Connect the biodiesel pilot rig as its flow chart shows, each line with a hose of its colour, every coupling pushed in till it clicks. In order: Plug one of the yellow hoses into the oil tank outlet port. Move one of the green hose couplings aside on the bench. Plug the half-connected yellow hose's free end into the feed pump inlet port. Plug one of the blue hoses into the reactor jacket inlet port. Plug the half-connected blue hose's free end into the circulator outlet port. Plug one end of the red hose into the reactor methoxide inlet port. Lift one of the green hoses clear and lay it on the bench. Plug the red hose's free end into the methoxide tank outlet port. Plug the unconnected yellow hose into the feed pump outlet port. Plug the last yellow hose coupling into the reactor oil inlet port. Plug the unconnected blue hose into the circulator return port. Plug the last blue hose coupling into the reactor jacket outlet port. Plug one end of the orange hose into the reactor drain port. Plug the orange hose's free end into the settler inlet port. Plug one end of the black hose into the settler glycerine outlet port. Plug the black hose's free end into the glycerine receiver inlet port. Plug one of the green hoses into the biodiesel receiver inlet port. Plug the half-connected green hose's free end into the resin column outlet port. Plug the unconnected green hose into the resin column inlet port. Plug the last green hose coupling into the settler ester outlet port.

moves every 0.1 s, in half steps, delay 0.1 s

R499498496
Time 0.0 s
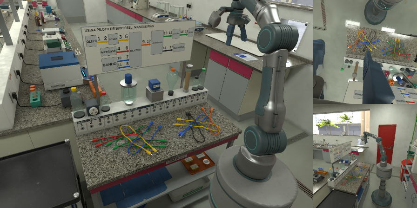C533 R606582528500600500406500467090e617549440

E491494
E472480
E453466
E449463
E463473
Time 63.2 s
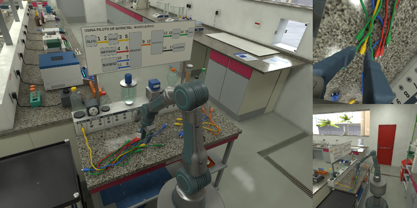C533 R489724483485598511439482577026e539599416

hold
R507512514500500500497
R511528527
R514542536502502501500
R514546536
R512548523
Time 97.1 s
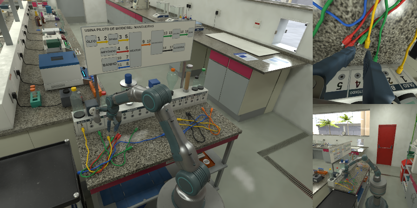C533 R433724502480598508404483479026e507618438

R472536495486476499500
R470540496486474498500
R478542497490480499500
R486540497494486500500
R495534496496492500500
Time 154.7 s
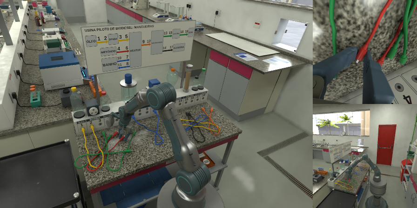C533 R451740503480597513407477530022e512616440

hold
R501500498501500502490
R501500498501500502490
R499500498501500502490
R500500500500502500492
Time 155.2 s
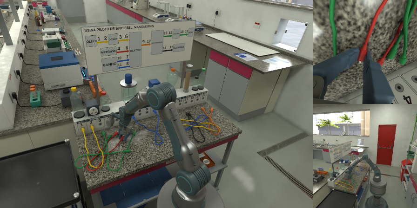C533 R451740502480597513407477530016e512616440

R500500500500502500492
R500500500500500500492
hold
R502500499
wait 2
R500498500500500500513
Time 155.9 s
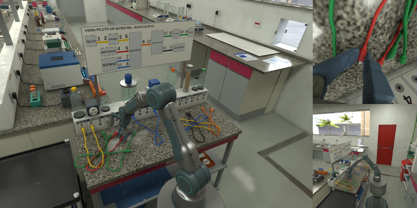C533 R450740502480597513408477531016e512616440

R498496501
R496494501
R500498500
hold
hold
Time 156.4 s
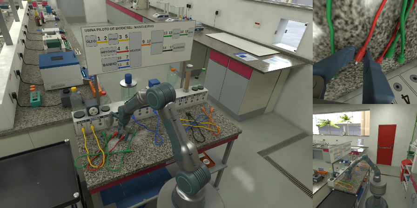C533 R449740503480597512408477531028e511616440

R500500494500500500500
R498500488499500498500
R497500482499500496500
R495498483499500496500
R496500489
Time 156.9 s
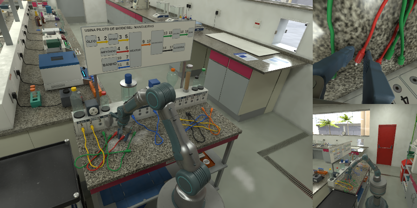C533 R449740501482598512407479530029e511616440

hold
R502500499
R502500499
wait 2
R502500499500500500471
hold
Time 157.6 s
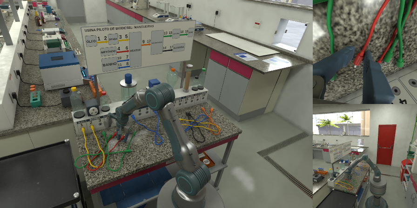C533 R448740500483598511407480531029e510617439

hold
hold
hold
hold
R502478499
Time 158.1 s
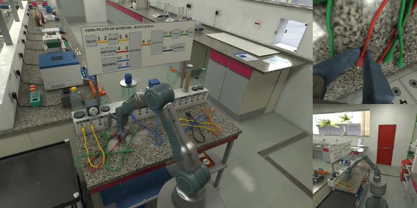C533 R448740500483598511407481531015e510617439

R503458501500498500500
R508438506499492498500
R512432513501484496500
R520436526500472492500
R525446535500460490500
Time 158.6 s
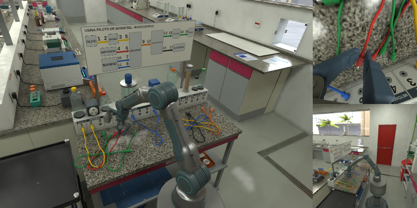C533 R449730501484598510405482525015e513614437

R533460545499448486500
R535472549502442486500
R534488548504444486500
R532504545505448486500
R521518547506456489500
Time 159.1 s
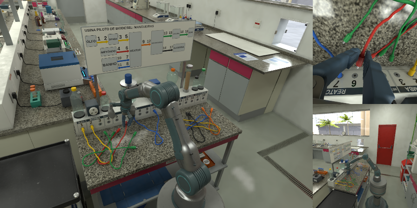C533 R457721513492599506403494477015e515615441

R510522549505466491500
R498526549504478495500
R491526544503488497500
R490520535
R493512523
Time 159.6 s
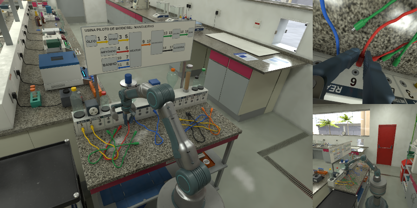C533 R458728526496600508411500455015e511623450

R497504510
R501500503
hold
hold
R503494504495496497500
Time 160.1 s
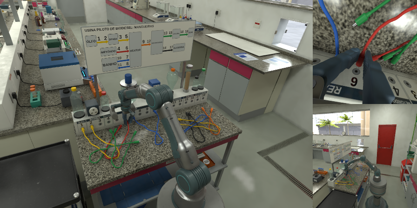C533 R457730528496600508411500455015e510625453

R503492508489494495500
R499494515491496495500
R496496516
R495496513
R496496512
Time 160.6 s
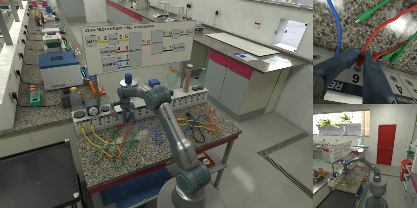C533 R456729531499600503412500453015e508630457

R495498513
R494498515
R492498519
R492498519
R494498520
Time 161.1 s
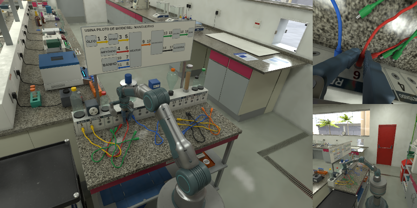C533 R454729533499600502412500453015e507633459

hold
R498496508502498501500
R500496504
R501496503
hold
